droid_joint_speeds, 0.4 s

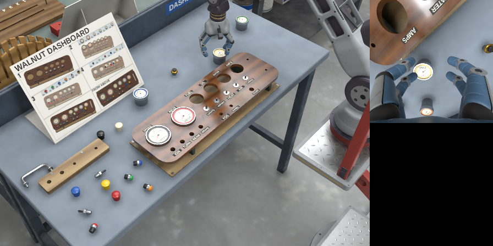R joints -2 39 93 1 48 -49, 868 24 87, -1 1 -100, 63 78 0, 65, tips 19 -40 147, 18 41 146, -18 40 147, -18 -40 147. Torso joints 441. Base. Camera 1 1103 1184, 46 -48 -74, -72 -69 0

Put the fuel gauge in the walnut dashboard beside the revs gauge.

[0.12, 0.07, -0.05, 0.00, -0.02, -0.09, 0.49, 0.000, 0.000, 0.000, 0.000, 0.000, 0.000, 0.000, 0.000, 0.000, 0.000, 0.000, 0.000, 0.000, 0.000, 0.000, 0.000]
